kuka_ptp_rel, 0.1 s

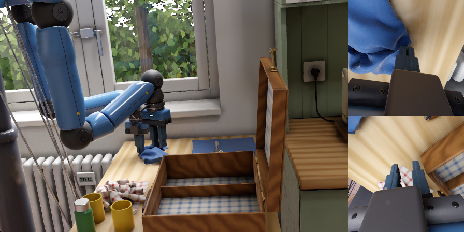R joints -13 -4 119 0 -115 -14, 385 -146 128, 0 0 -100, 45 -89 0, 24. L joints -20 -2 99 0 -97 -112, 402 96 30, 0 0 -100, -74 67 1, 2. Torso joints 770. Base. Camera -185 -1514 659, 41 87 -28, 89 -45 -10

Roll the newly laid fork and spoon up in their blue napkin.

L: PTP_REL {A1 -0.23, A2 -0.08, A3 -0.37, A4 0.01, A5 0.46, A6 0.23}
L: GRIP(0.0)
